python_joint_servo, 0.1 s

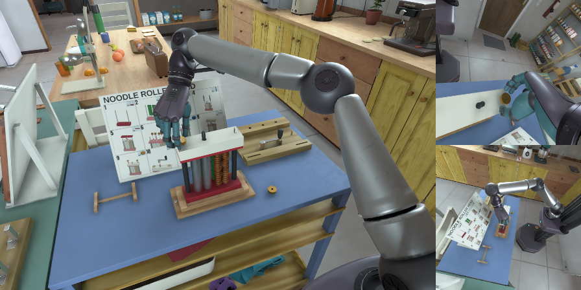R joints -2 55 55 43 -6 103 -98, 535 280 247, 0 0 -100, -77 64 0, 37, tips 15 21 124, 24 73 126, 7 73 125, -10 40 66, -22 39 60. Torso joints 605. Base. Camera -16 361 645, 75 -25 -61, -34 -94 -3
arm.servo_j([-0.035, 0.964, 0.968, 0.748, -0.105, 1.795, -1.713])
arm.gripper.move(0.037)
arm.move_thumb(0.015, 0.021, 0.124)
arm.move_index(0.024, 0.073, 0.126)
arm.move_middle(0.007, 0.073, 0.125)
arm.move_ring(-0.010, 0.040, 0.066)
arm.move_little(-0.022, 0.039, 0.060)
torso.move(0.605)
base.move(0.000, 0.000, 0.000)

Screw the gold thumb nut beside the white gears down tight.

arm.servo_j([-0.052, 0.980, 0.968, 0.718, -0.114, 1.834, -1.740])
arm.move_little(-0.022, 0.039, 0.059)
